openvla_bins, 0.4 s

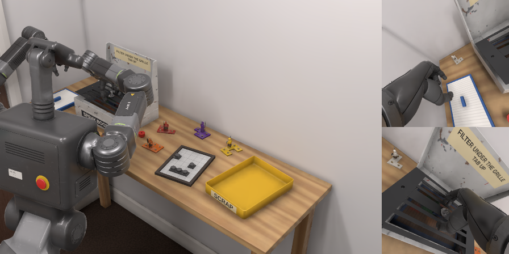R -332 -132 2013, -1 84 54, 66 -40 63, 53, tips 15 12 124, 24 80 125, 6 81 125, -10 42 56, -22 41 51. L -567 -246 2110, 0 84 54, -52 46 -72, 23, tips 15 -20 124, 15 -73 125, 7 -43 74, -10 -40 66, -21 -39 59. Base. Camera 1087, 1 -84 -54

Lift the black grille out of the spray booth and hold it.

129 122 124 128 128 128 103 128 128 128 128 128 128 128 128 128 128 128 128 128 128 128 128 128 128 128 128 128 62 128 128 128 128 128 128 128 128 128 128 128 128 128 128 128 128 128 128
